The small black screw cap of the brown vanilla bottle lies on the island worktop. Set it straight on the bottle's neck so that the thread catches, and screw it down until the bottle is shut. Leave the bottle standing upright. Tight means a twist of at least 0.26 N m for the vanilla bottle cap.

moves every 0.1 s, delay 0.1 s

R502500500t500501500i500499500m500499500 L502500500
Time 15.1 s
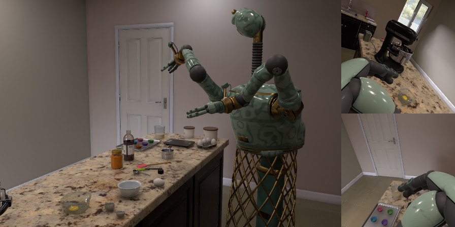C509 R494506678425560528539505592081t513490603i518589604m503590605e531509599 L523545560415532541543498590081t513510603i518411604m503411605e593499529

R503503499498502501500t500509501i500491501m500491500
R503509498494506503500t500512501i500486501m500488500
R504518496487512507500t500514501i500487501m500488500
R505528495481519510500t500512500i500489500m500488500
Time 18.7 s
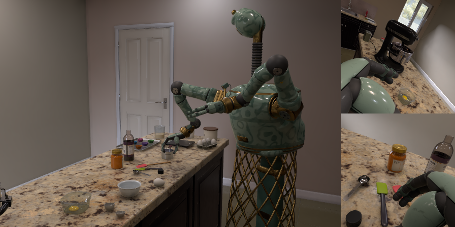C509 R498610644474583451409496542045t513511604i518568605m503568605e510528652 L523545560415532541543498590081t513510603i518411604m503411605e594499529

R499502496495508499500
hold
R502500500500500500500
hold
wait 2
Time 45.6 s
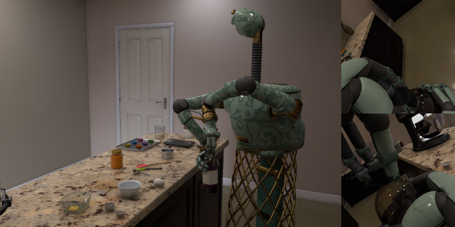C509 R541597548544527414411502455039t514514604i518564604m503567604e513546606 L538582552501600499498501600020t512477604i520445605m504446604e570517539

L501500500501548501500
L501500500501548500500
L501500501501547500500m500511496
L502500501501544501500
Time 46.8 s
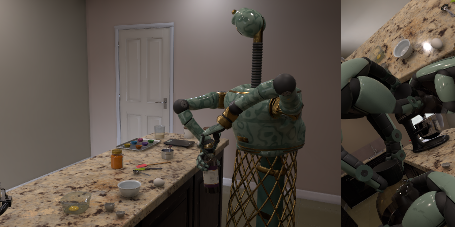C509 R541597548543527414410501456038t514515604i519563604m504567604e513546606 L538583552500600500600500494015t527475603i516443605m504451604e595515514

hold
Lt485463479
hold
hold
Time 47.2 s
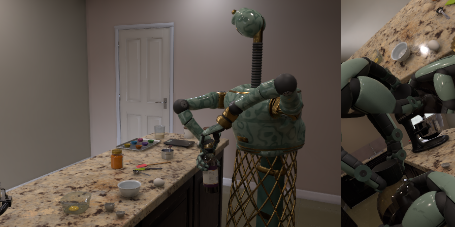C509 R541597548543527414410501456037t514515603i519563604m503566603e513546606 L538583552499600499600501491015t526475603i517443605m504451604e596514513

L502500502500510500500t484463479
L502500502500519499500
L502500501500519500500
Rt504532489i498480495m501491498 L502500501500514500500m501509495e503501497
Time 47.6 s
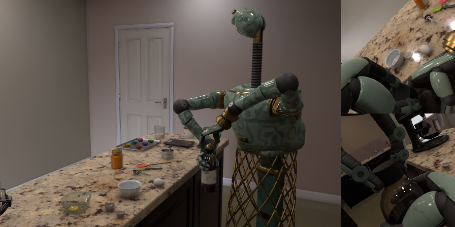C509 R541597548542527414410501456028t513519602i519559603m504561602e513546606 L538583552500600500597500475017t523475604i517443605m503450605e597514513

L502500502500508500500
hold
hold
Lt488470486i500525490m501506496
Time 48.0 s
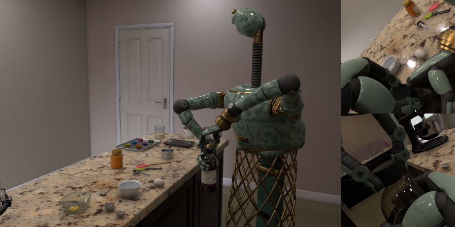C509 R541597548542527413410501457029t513519603i517560603m505560603e513546605 L538583552499600500594501467016t525475603i517443605m503450605e598514512

Lt495490498i500509498m500502499
Lt500501500i499499500m500499500
Lt498502500i499498500m500497500
Lt497503500i500497500m500496500
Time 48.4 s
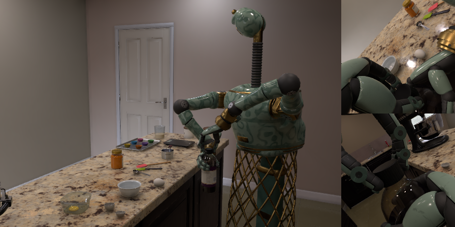C509 R541597548542527414410501456028t512519603i517559603m505560603e513546606 L538583552499600500594501466019t527476604i516441606m503450605e598514512

Lt498504500i500497500m500495500
Lt493513500i500490499m500485500
Rt507533488m499492497 Lt491512501i501489499m501481500
Lt491508501i501495500m500487501
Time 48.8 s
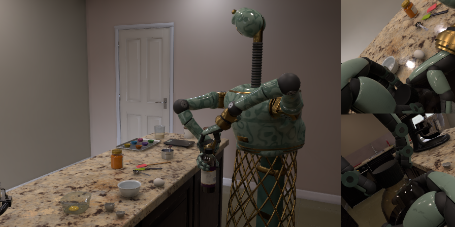C509 R541597548543527414411501455028t511519602i517559603m505560603e513546606 L538582552499600500594500466036t522484604i517433605m503438605e598514512

Lt494503500i501501500m500496500
Lt496501500m500501500
Lm500502500
hold
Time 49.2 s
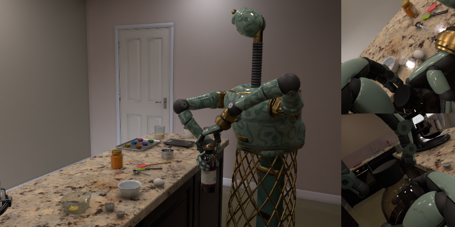C509 R541597548544527414411501455028t511519602i517559603m503560603e513546606 L538582552499600500594500466046t514490604i518431605m503431605e598514512

L502500501
hold
L501499501
L501494502
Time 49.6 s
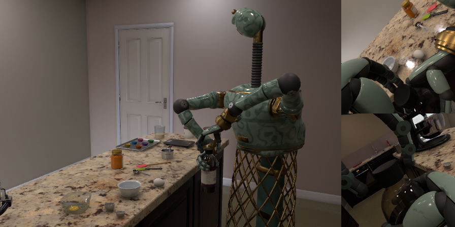C509 R541597548544527414411501455028t511519602i517559603m503560603e513546606 L538582552500600500594500466046t513490604i518432605m503432605e599514512

L502486501
L507476494
R501498503 L512468486
R499495507t508532488 L519468477
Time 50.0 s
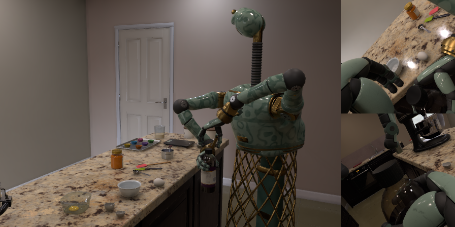C509 R541597548544527414411501455028t511519602i517559603m503560603e513546606 L540574549499600500594500466046t513490604i518432605m503432605e603510513

R496491511500501501500 L523473472
R493489515 L520480476
R490489519501501500500 L515485483500501499500e518515492
R489489521500501500500 L511488487e510527487
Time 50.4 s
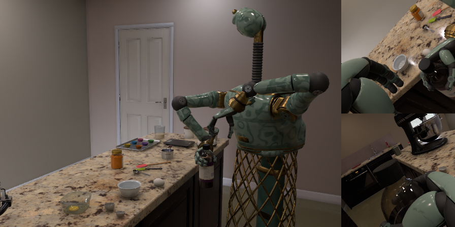C509 R539593553543527414410501456028t513519602i517559603m503560603e511543609 L549563538499600500594501465046t513490604i518432605m503432605e619513509

R486489524500502500500 L510489488e504537485
R479489532500504500500 L509490488e500539487
R474491539500506501500 L508492490e495532492
R472495542500507501500 L505495496e495518496
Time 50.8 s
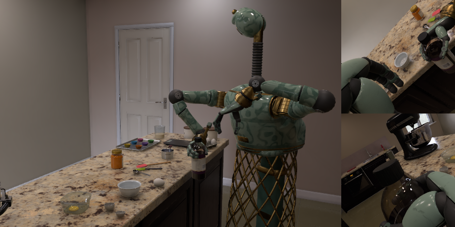C509 R530589565538527412408501460028t514519602i517559603m503560603e507536619 L553558532500600500594500465046t513490604i518432605m503432605e623527503

R471498542500508500500
R470499542500509500500e501489528
R469499542500510500500
R469499541501511500500t505532489
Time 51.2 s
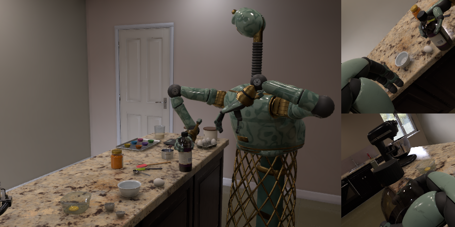C509 R516588583527527408404501472028t514519602i517559603m503560603e506531635 L553557532500600500594500465046t513490604i518432605m503432605e622532502

R470500540501513500500
R471499540500514501500
R471499541501514501500
R471499541501515501500
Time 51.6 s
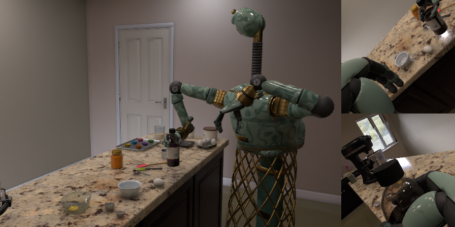C509 R502588601509527404400501491028t513519602i517559603m503560603e508528646 L553557532500600500594500465046t513490604i518432605m503432605e622532502

R471499540501517500500
R471499539501518500500 L502500500500499500500
R471498539500518501500
R472498537500519501500
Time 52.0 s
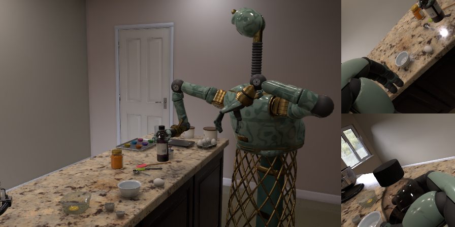C509 R488588619485527405401502516028t513519602i517559603m503560603e511526653 L553557532500600500594500465046t513490604i518432605m503432605e622532502

R474498536501519501500
R475498534501519500500
R476498532501519500500
R477498531501520501500
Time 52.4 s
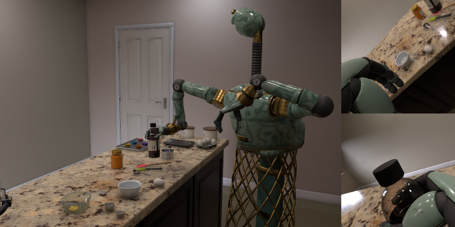C509 R475588635460527413409502542028t513519602i517559603m503560603e513526657 L553557532500600500594500466046t513490604i518432605m503432605e622532502

R478498530501520501500
R478497529501519500500
R479497528501519500500
R480497527501519500500
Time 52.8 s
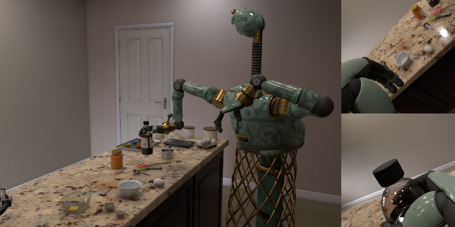C509 R464588649437528428425501566028t513519602i517559603m503560603e514525659 L553557532500600500594500466046t513490604i518432605m503432605e622532502

R480497526501519500500
R480497525501519501500
R481497524501519501500
R482497523501519500500
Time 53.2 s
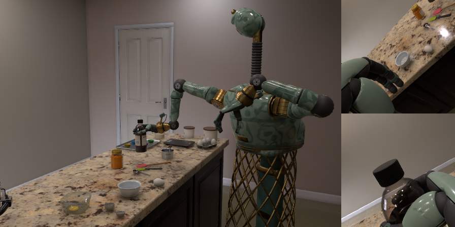C509 R454588661419527448446501584028t513519602i517559603m503560603e514526660 L553557532500600500594500466046t513490604i518432605m503432605e623532502

R483497523500519500500
R484497521500519500500e494507492
R485498518501519500500e493507489
R489498513501519500500t504532489e492508487 L502500499
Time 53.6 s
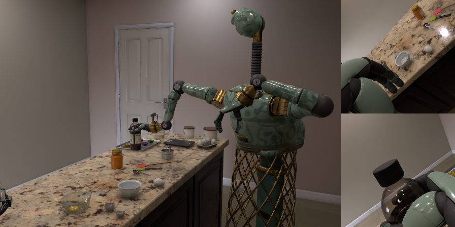C509 R445588671408528473472501596028t513519602i517559603m503560603e513528658 L553557532500600500594500466046t513490604i518432605m503432605e623532502

R492498509500518500500
R494499507500517500500
R493504509500515500500
R489516516500509499500
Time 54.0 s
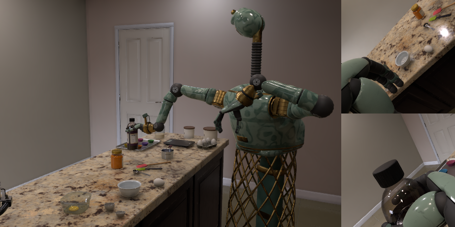C509 R440588676404527499499501600028t511519602i517559603m503560603e510531653 L553557532500600500594500466046t513490604i518432605m503432605e623532502

R487525518
R493525512
R500520504
R503511500t507532489
